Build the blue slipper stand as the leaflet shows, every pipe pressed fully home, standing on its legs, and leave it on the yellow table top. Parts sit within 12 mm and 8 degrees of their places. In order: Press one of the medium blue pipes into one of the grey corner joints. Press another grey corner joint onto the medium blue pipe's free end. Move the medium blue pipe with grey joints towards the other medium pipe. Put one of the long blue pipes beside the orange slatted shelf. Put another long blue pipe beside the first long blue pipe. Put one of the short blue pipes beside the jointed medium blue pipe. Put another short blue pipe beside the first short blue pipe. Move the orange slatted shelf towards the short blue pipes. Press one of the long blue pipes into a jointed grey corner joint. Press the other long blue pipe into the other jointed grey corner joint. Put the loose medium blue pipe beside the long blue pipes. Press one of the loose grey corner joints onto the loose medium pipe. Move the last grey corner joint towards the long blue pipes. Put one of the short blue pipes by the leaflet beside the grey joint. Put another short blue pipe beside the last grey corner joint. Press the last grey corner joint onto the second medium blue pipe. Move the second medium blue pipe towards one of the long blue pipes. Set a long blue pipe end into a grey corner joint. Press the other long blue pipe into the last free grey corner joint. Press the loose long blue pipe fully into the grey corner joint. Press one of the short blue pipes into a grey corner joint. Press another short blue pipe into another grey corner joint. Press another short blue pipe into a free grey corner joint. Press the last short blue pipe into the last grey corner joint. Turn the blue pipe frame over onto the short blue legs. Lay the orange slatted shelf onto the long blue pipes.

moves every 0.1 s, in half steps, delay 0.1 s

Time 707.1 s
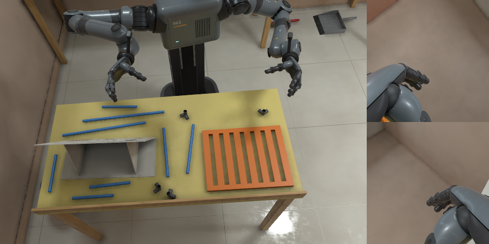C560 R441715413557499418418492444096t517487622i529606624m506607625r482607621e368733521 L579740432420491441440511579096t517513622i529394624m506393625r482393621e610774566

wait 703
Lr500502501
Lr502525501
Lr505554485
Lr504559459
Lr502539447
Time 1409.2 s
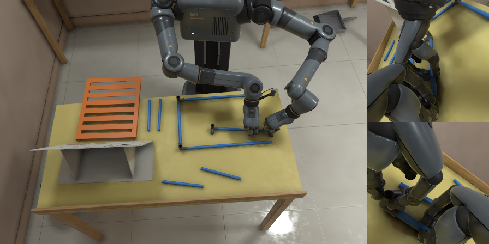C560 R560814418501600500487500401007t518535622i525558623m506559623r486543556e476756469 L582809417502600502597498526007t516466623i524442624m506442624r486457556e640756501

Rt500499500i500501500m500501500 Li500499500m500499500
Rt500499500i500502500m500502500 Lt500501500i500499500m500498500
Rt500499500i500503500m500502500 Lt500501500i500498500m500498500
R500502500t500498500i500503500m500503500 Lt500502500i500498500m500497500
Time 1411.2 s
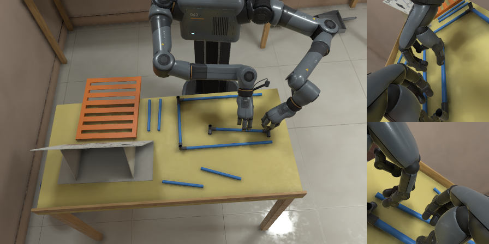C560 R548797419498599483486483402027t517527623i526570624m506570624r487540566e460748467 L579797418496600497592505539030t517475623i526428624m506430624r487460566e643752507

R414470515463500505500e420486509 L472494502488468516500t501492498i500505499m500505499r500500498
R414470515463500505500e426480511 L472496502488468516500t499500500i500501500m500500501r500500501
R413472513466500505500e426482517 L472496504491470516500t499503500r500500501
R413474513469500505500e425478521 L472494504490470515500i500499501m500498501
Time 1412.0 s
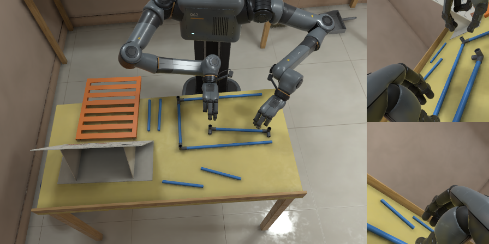C560 R510786424495583445492444417030t517524623i526570624m506570624r487540567e423739478 L566795418481596479561528574029t517476624i526430625m506430625r487460567e642763519

R393504509511486502500e397452588 L467508500510468495500
R392506510514486502500e403452606 L469510499514468494500
R400506510514488499500e420454608 L467510498517468493500
R413504508511490499500e442460598 L467510498517468493500
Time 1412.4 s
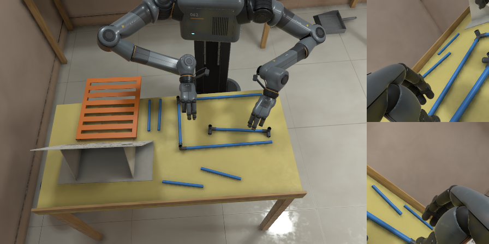C560 R487787426500588452501452412030t517524623i526570624m506570624r487540567e403729500 L559797418488598483542520588029t517476624i526430625m506430625r487460567e635773511

R431504505510492501500e463468577 L469512499515468492500
R453502504507494501500e479478554 L469512499515468492500
R475500501e492488527 L469510499515470492500
L472508499514474494500
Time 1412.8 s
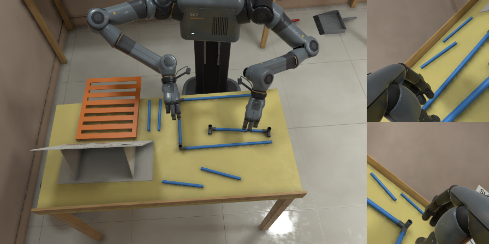C560 R474787428502590458506457410030t517524623i526570624m506570624r487540567e397724512 L553800418496600493520508598029t517476624i526430625m506430625r487460567e627779499

L480508498510480495500
R500500500 L487506499505488497500
L492502500504494498500
L497500500
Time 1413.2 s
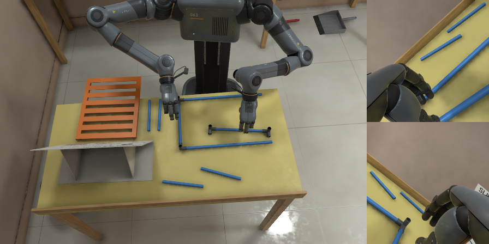C560 R474787427502591458505458410030t517524623i526570624m506570624r487540567e397724512 L549801418500600499507501600029t517476624i526430625m506430625r487460567e621782493

hold
L500500500500500500500
hold
L500504503
L500510503500502500500
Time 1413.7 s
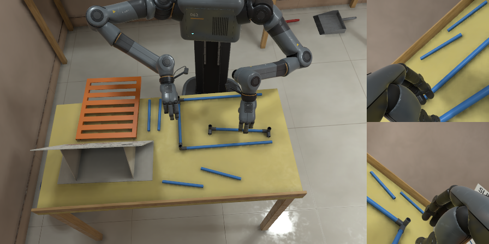C560 R474787427502591458505458410030t517524623i526570624m506570624r487540567e397724512 L549801418500600500507500600029t517476624i526430625m506430625r487460567e621782493

L500520503500504500500
L502530504500504500500
L502536504500504500500
L502536504500504500500
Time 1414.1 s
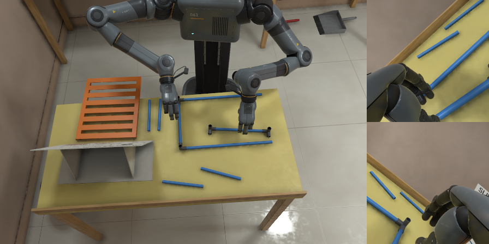C560 R474787427502591458505458410030t517524623i526570624m506570624r487540567e397724512 L549806419500600500509500600029t517476624i526430625m506430625r487460567e622783496

L500534503
L500530503
L500522500
L500514500
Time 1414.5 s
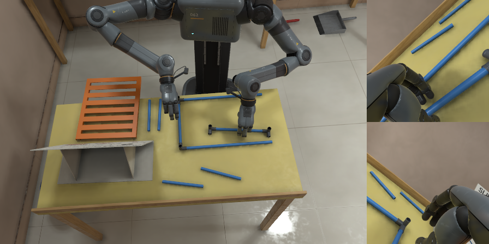C560 R474787427502591458505458410030t517524623i526570624m506570624r487540567e397724512 L549813420500600500511500599029t517476624i526430625m506430625r487460567e622784498

L500508500
hold
hold
Lt500494500i499506500m500505500
hold
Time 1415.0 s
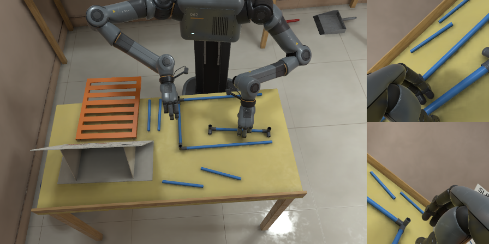C560 R474787428502590457505457410030t517524623i526570624m506570624r487540567e397724512 L549813419500600500511500599029t517476624i526431625m506430625r487460567e622784499

Li499507500m500506500
Lt500493500i499507500m500506500
Li499507500m500506500
Lt501492499i499507499m500506499
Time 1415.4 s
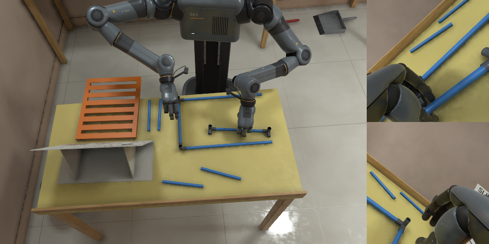C560 R474787428502590457505457410030t517524623i526570624m506570624r487540567e397724512 L549813420500600500511500599018t516474625i525439625m506438625r487460567e622784498

Lt501490499i499508499m500506500
Lt501490499m500505500
Lt501496499i500501500m500505500
Lt501491498i500503499m500502499
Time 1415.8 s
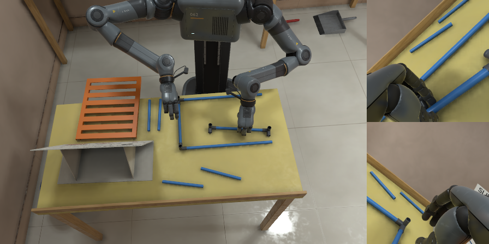C560 R474787428502590457505457410030t517524623i526570624m506570624r487540567e397724512 L549813420500600500511500599010t516472625i524445625m506445625r487460567e622784498

Lt502483495i499507497m500504497r500500498
Lt503476493i499510496m500507496r500500497
Lt503474492i499511496m500508496
Lt503475492r500500497
Lr500500497
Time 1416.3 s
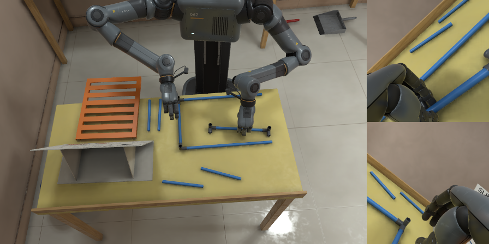C560 R474787428502590457505457410030t517524623i526570624m506570624r487540567e397724512 L549813420500600500511500599008t516470624i524446625m506445624r487460564e622784498

Lm500508496r500500497
Li499511495r500500497
hold
L501504499r500499497
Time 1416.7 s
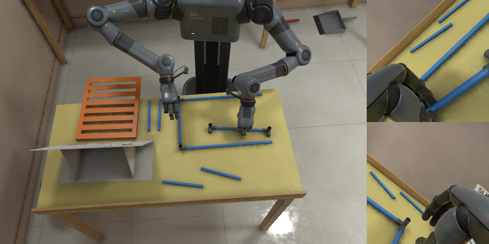C560 R474787428502590457505457410030t517524623i526570624m506570624r487540567e397724512 L549813420500600500511500599008t516470624i524446625m506445624r487460560e622784498

L501498499
L501488499
L501478501500502500500r500499499e508488494
L504476504500506500500
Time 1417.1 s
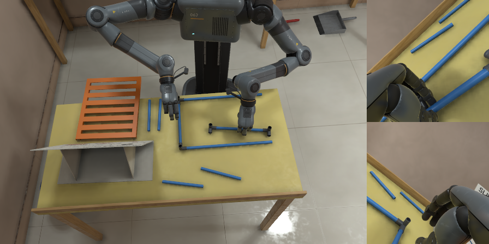C560 R474787427502591458505458410030t517524623i526570624m506570624r487540567e397724512 L549811420500600501511499599007t516469624i524445625m506445624r487458558e623783498

L512480508499514499500
L519486512500522500500
L525492514500526500500
L528496517500530500500
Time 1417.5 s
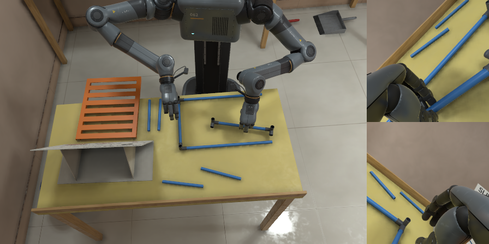C560 R474787427502591458505458410030t517524623i526570624m506570624r487540567e397724512 L552808422500600500525500597007t516469624i524445625m506445624r487458557e629778501

L529498515500532500500
R500500500 L529498515501534501500
L531498517501534501500
L531496517500534500500
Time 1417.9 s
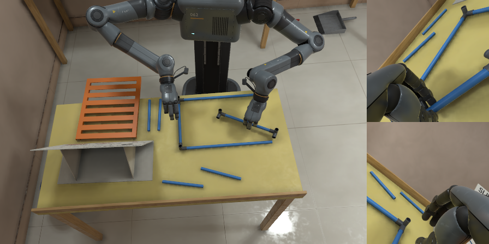C560 R474787427502591458505458410030t517524623i526570624m506570624r487540567e397724512 L559808425500600500549500587007t516469624i524445625m506445624r487458557e637769508

L531498517500532500500
L531498517500532500500
L529498515500532500500
L529498515500534500500
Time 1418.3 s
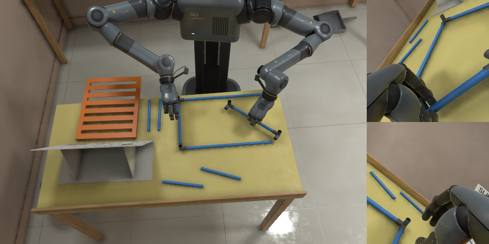C560 R474787427502591458505457410030t517524623i526570624m506570624r487540567e397724512 L565807429500600500569500573007t516469624i524445625m506445624r487458557e642759513

L534498517501534501500
L538500515501532501500
L543500512501532499500
L549502509501534499500
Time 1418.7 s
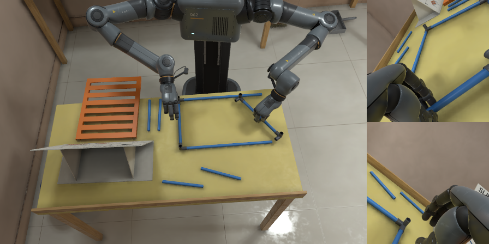C560 R474787427502591458505457410030t517524623i526570624m506570624r487540567e397724512 L573807432500600500585500553007t516469624i524445625m506445624r487458557e645751516

L551502508500534500500
L553502510500534500500
L553502510501534499500
L553502510501532499500
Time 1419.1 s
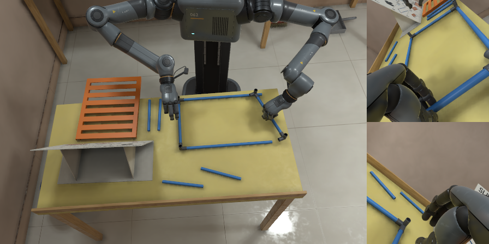C560 R474787427502591458505457410030t517524623i526570624m506570624r487540567e397724512 L585807434500600500595500530007t516469624i524445625m506445624r487458557e646750519

L547504507501530499500
L537508506503526500500
L529512504501518501500
L517516502500510500500
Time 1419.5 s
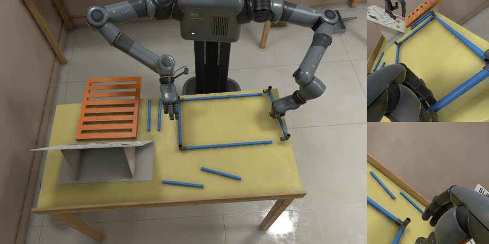C560 R474787427502591458505458410030t517524623i526570624m506570624r487540567e397724512 L593809435499600500599501512007t516469624i524445625m506445624r487458557e645752518

L507518501
L501518501
L499514501
L500508500
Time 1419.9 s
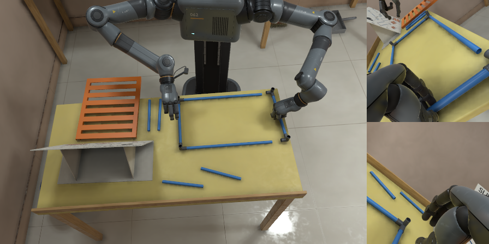C560 R474787427502591458505458410030t517524623i526570624m506570624r487540567e397724512 L594813436500600500599500510007t516469624i524445625m506445624r487458557e645753518

L500504500
L500502500
hold
hold
Lt502488497i499506498m500504498
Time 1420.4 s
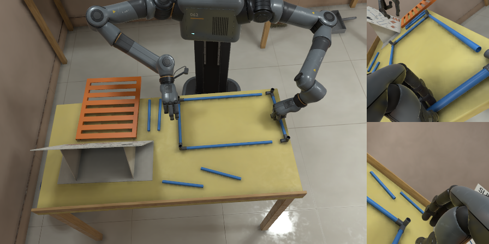C560 R474787427502591458505458410030t517524623i526570624m506570624r487540567e397724512 L594813436500600500599500510007t516469624i524445625m506445624r487458557e645753518

Lt500499500i500501500m500501500
Lt500501500i500499500m500499500
Lt500501500i500499500m500499500
Lt500501499i500498499m500498499
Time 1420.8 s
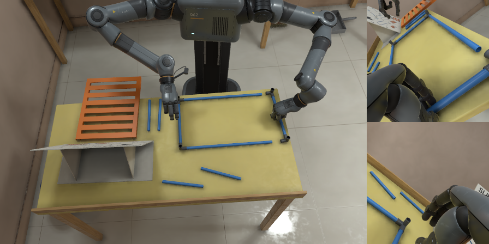C560 R474787427502591458505458410030t517524623i526570624m506570624r487540567e397724512 L594813436500600500599500510011t516472625i524444625m506444625r487458557e645753518

Lt500502500i500497500m500497500
Lt501507499i501489500m500491500r500501503
Lt501508499i501487500m500487500r500501505
Lt501504499r500501505
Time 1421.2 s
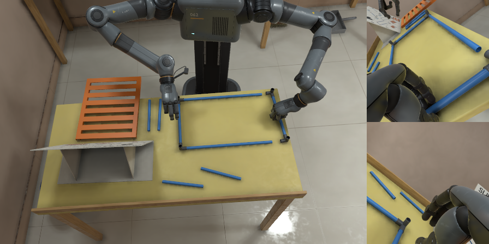C560 R474787427502591458505458410030t517524623i526570624m506570624r487540567e397724512 L594813436500600500599500510025t516477624i525435625m506435624r487459560e645753518

Lr500501506
Lt500499500i500498500
Lr500500503
L500496500r500500502
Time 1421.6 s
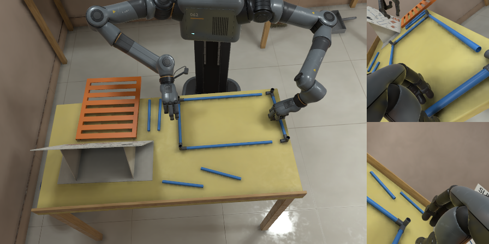C560 R474787427502591458505458410030t517524623i526570624m506570624r487540567e397724512 L594813436500600500599500510032t517478623i526430625m506429624r487460566e645753518

L500490500
L500480500
L499468501e504480498
L496456499
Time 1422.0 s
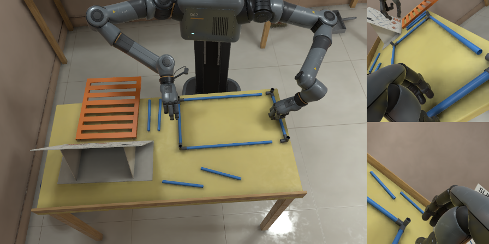C560 R474787427502591458505458410030t517524623i526570624m506570624r487540567e397724512 L594809436500600500599500510032t517478623i526429625m506429624r487460567e646751518

L490450496499496504500
L477450493498492509500t500501500i500498500m500498500
L462456488496486513500
L450462484495482520500m500499500
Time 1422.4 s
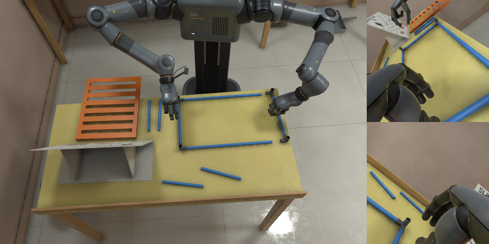C560 R474787427502591458505457410030t517524623i526570624m506570624r487540567e397724512 L589799434494600498598506516034t517478623i526428625m506428624r487460567e646750519

L442466481494478524500
L438468479491476525500
L437468481491476525500e496514504
L441468482493478523500
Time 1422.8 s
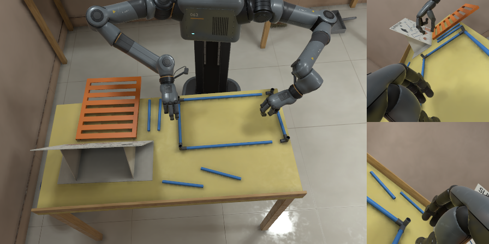C560 R474787427502591458505458410030t517524623i526570624m506570624r487540567e397724512 L575791429478597491592524532034t517478623i526428625m506428624r487460567e645754520

L447472485494482522500
L457480488494486519500
L473486492495490512500
L486492495497494506500
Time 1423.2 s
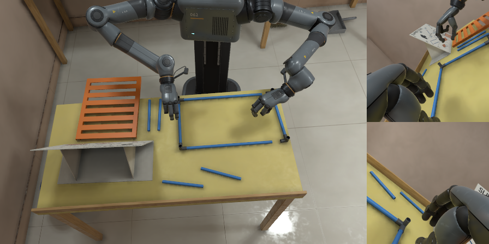C560 R474787427502591458505458410030t517524623i526570624m506570624r487540567e397724512 L566786426467593484584536540034t517478623i526428625m506428624r487460567e644756520

hold
L499500499
hold
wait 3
Re492520509
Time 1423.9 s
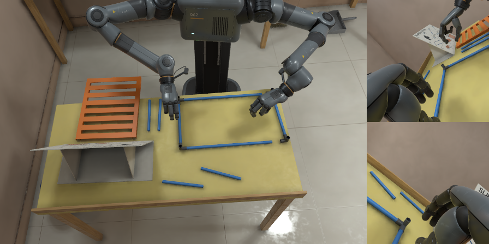C560 R474787427502591458505458410030t517524623i526570624m506570624r487540567e397724512 L565786426466593484583537541034t517478623i526428625m506428624r487460567e644756519

Re491536513
Re491548516
R499500499e492550517 Le500500500
Re495552517
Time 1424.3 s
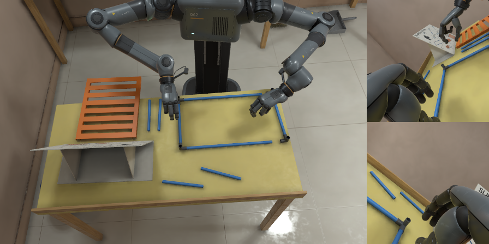C560 R474788427502591458506458409030t517524623i526570624m506570624r487540567e396733515 L565786426466593484583537541034t517478623i526428625m506428624r487460567e644756520

Re495554520
Re497552519
R497498500e501556520
Re504564522
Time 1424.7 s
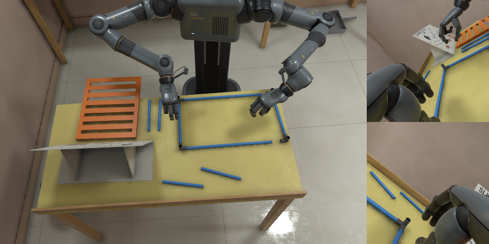C560 R474788427502591458506458409030t517524623i526570624m506570624r487540567e395745519 L565786426466593484583537541034t517478623i526428625m506428624r487460567e644756520

Re508564521
Re513570522
R499500499e518578524
Re526582525
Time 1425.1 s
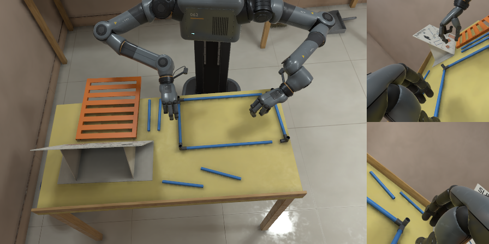C560 R474787427502591458506458409030t517524623i526570624m506570624r487540567e398760524 L565786426466593484583537541034t517478623i526428625m506428624r487460567e644756520

R497500500499502499500e533582526
Re541584526
Re539572522
R500500500
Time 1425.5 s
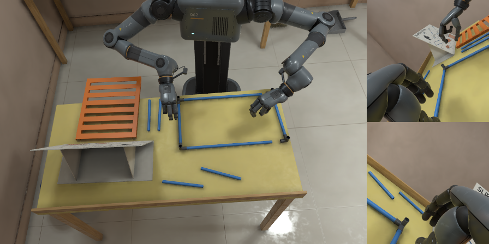C560 R474787427503591458506458410030t517524623i526570624m506570624r487540567e406776529 L565786426466593484583537541034t517478623i526428625m506428624r487460567e644756519

hold
R500500500
hold
R500500500
B500500496
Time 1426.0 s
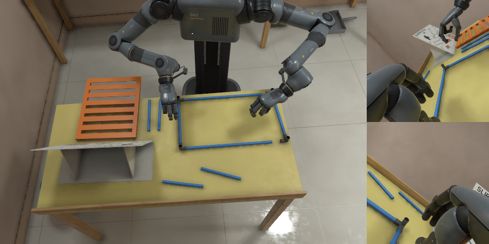C560 R474787427503591458506458410030t517524623i526570624m506570624r487540567e406777530 L565786426467593484583537541034t517478623i526428625m506428624r487460567e644756519

B500500487
B500500474
R497500500 L497500500 B500500460
R496500502 B500500449
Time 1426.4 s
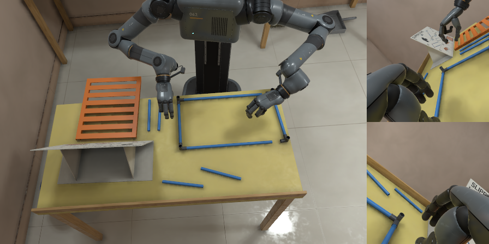C560 R466787431500591458500458409030t517524623i526570624m506570624r487540567e405777537 L556786423465593486586537536034t517478623i526428625m506428624r487460567e642756511

B500500440
L497498500 B500500433
B500500427
R499500501 B500500424
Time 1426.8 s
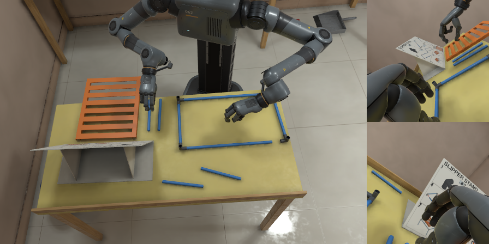C560 R443787444492591458482458411030t517524623i526570624m506570624r487540567e405777561 L530786419463593493591537518034t517478623i526428625m506428624r487460567e632756489

B500500422
L499500501 B500500423
B500500427
B500500433
